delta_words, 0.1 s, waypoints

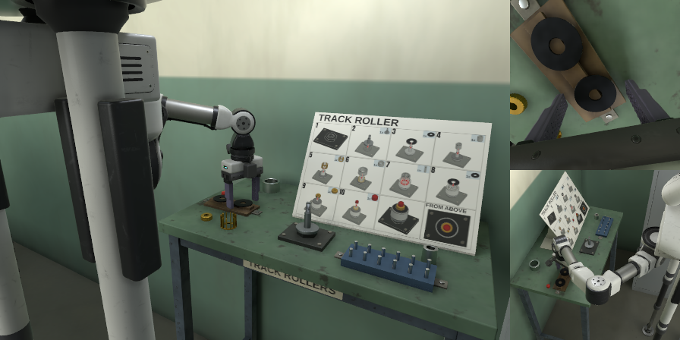R -34 360 907, 0 100 0, 78 0 63, 78. Base. Camera 387, 0 29 96, 100 0 0

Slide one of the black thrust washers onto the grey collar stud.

R right 0 cw 1 close 37 B500500500
